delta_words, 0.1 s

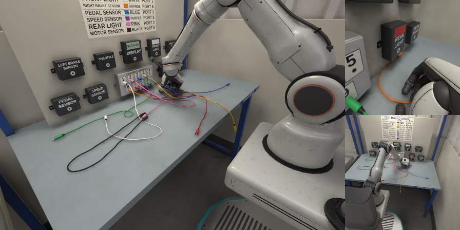R -62 424 1011, -40 89 23, 50 0 87, 11, tips 25 44 154, 25 90 156, 9 62 106, -14 57 94, -30 55 85. Base. Camera 422, -1 52 86, 100 2 0

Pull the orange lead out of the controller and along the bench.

R down 2 tipaway 0 close 7t500505501i500495500m500499500r500501499l500500500
